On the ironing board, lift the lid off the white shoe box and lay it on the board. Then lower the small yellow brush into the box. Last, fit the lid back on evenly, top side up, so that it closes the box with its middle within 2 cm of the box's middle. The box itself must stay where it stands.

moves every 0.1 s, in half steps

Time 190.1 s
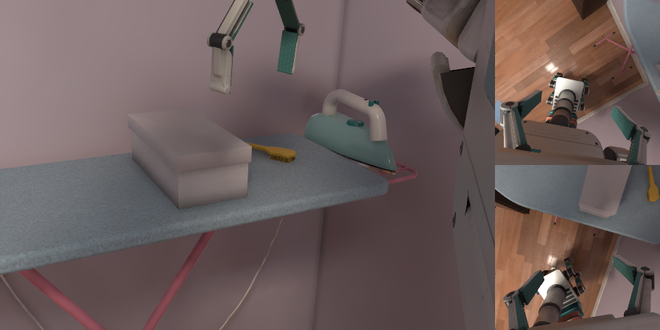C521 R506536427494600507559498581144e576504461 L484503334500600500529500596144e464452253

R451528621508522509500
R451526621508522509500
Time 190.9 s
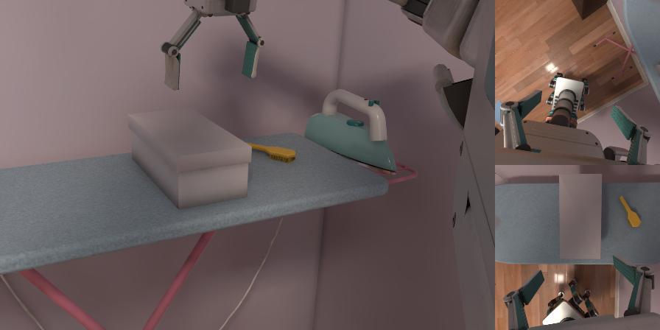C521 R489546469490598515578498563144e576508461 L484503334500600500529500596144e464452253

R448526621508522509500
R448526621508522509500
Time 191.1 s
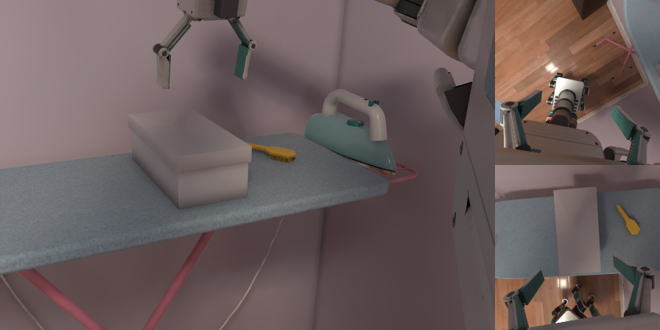C521 R485548480489598518582499557144e573508461 L484503334500600500529500596144e464452253

R449526619507522507500
R456538606507520507500
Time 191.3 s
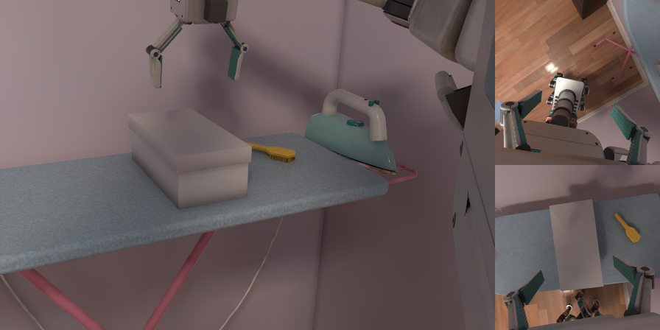C521 R481551490489597520586499552144e569508461 L484503334500600500529500596144e464452253

R464554582507516505500
R475568553
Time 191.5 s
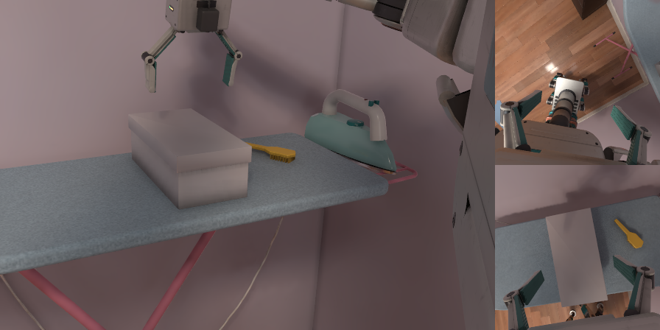C521 R478556497489597522588499548144e565509461 L484503334500600500529500596144e464452253

R486570526
R492558510503502503500
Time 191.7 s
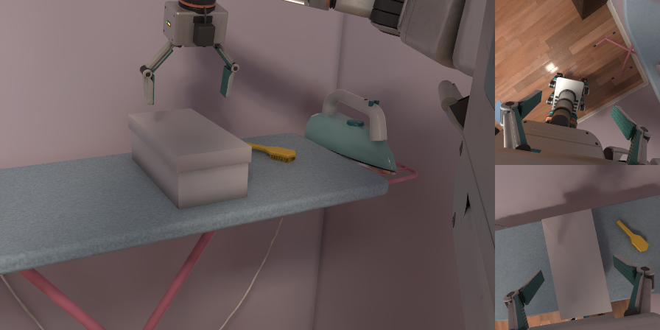C521 R477562499489597522588499547144e564511461 L484503334500600500529500596144e464452253

R497540500
R499522499
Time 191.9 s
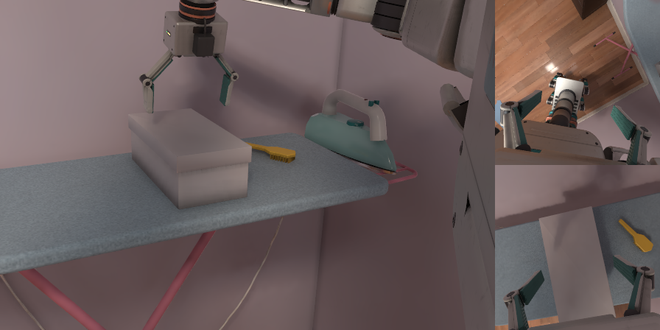C521 R477565499489597523589500546144e565512461 L484503334500600500529500596144e464452253

hold
hold
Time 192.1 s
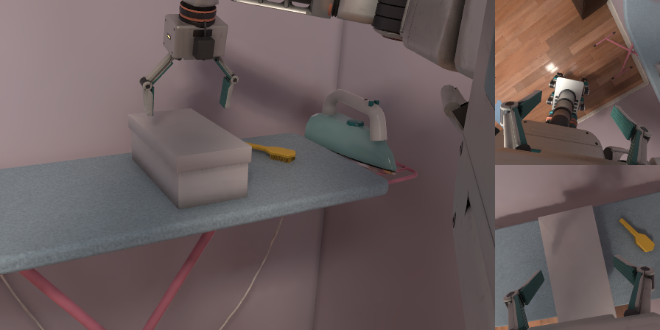C521 R477566499488597523589500546144e565513461 L484503334500600500529500596144e464452253

hold
R499516499497498506500
R497530497494498511500
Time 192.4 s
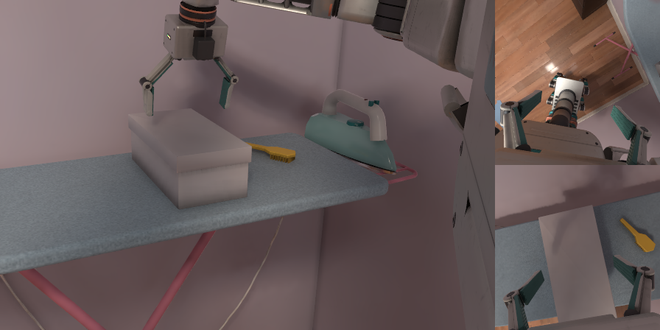C521 R477566499487597523589501547144e565513461 L484503334500600500529500596144e464452253

R499534496492500512500
R499530496494500511500
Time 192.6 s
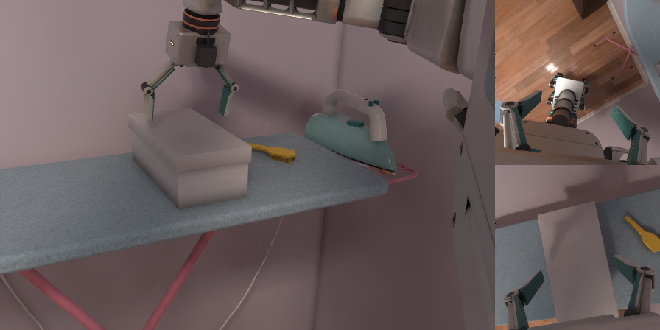C521 R477570499484597520588505547144e568514461 L484503334500600500529500596144e464452253

R497528497
R497530497
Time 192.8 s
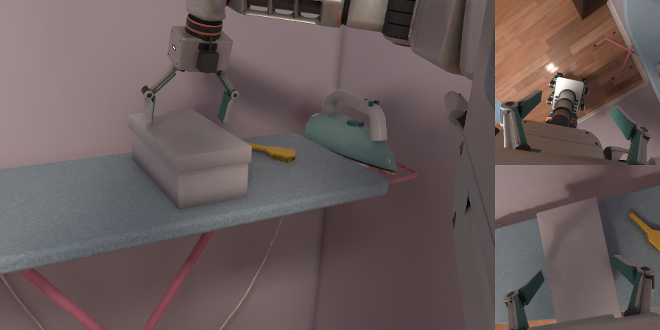C521 R476572498481596519588508547144e569515461 L484503334500600500529500596144e464452253

R494526497
R493520495501500499500
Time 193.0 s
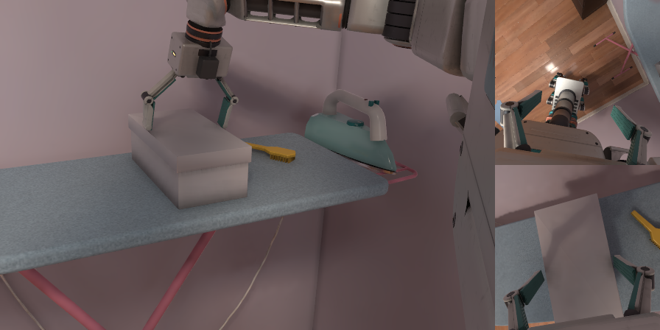C521 R476575498481596519588508547144e569516461 L484503334500600500529500596144e464452253

R493516495503500494500
R494514497505500493500
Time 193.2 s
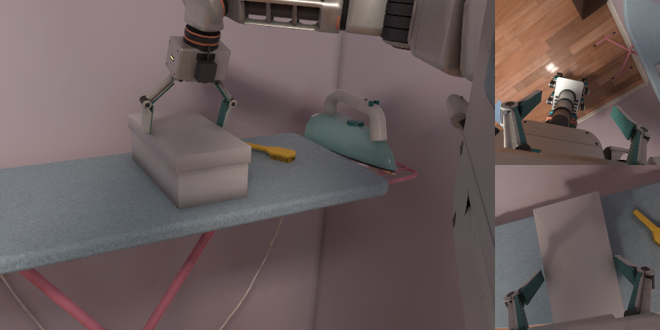C521 R475576498482596520588507547144e568516461 L484503334500600500529500596144e464452253

R497518500505500493500
R499524501505500493500
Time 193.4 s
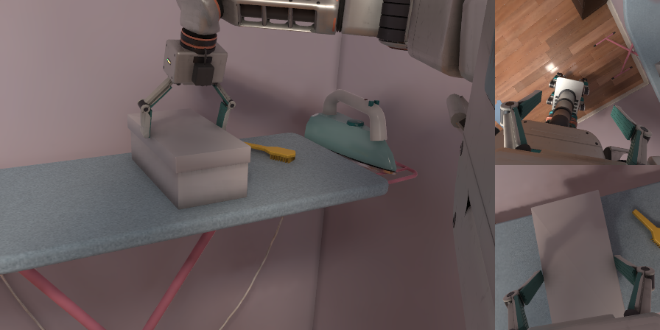C521 R475577498484596521588505547144e567516461 L484503334500600500529500596144e464452253

R501524501503500494500
R504518502502500496500
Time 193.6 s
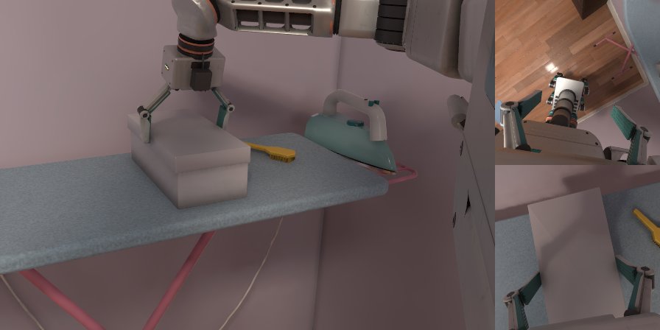C521 R475580498486597522588502547144e565517461 L484503334500600500529500596144e464452253

R504510502
R501506501501500499500
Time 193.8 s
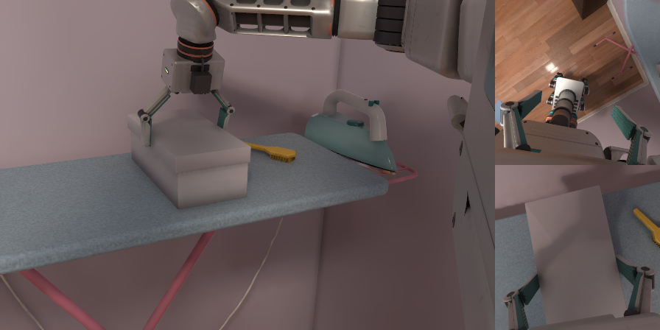C521 R475581498487597522588501547144e565517461 L484503334500600500529500596144e464452253

hold
hold
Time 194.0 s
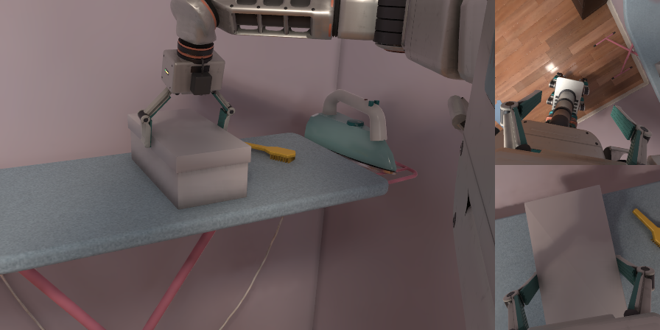C521 R475581498487597523588500547144e565517461 L484503334500600500529500596144e464452253

hold
R501498499500500500494
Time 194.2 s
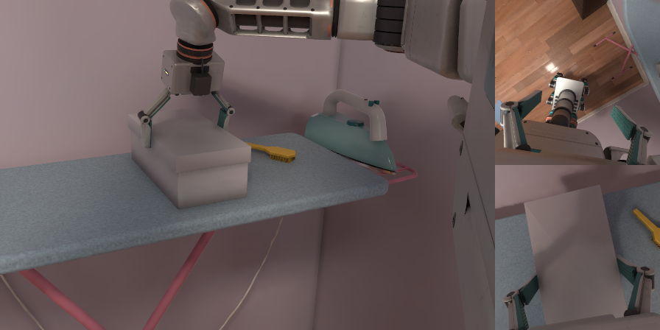C521 R475581498488597523588500547144e565517461 L484503334500600500529500596144e464452253

hold
R500500500
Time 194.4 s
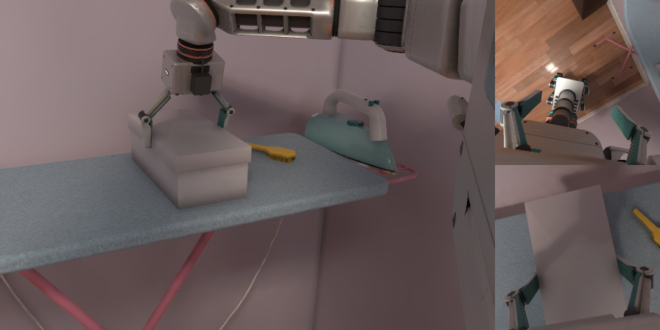C521 R476581498487597523588500547143e565517461 L484503334500600500529500596144e464452253

hold
R500498500
R500484500500500500494
